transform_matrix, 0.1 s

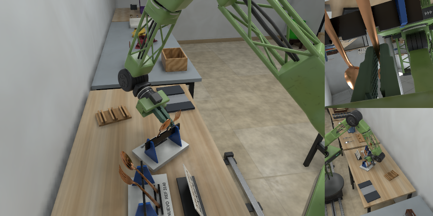R 617 130 118, -88 9 -47, -11 -99 0, 6. Base. Camera 247 581 582, 56 -62 -55, -74 -67 -1
matrix: 0.472 -0.107 -0.875 0.617 -0.053 -0.994 0.093 0.130 -0.880 0.002 -0.474 0.118; gripper: 0.006
base: 0.000 0.000 0.000

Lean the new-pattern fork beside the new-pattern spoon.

matrix: 0.472 -0.107 -0.875 0.618 -0.053 -0.994 0.093 0.129 -0.880 0.002 -0.474 0.113; gripper: 0.000
